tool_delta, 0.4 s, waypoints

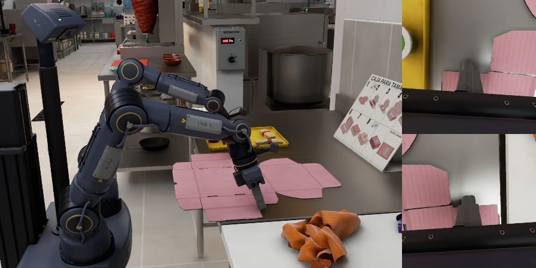R 158 551 1146, 33 94 -10, 11 -14 -98, 0. L 108 551 1594, 30 94 16, 11 14 -99, 0. Base. Camera 1366, -1 28 96, 100 2 0

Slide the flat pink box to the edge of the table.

R477466460503501501517 L545500493464498489501 B500500500
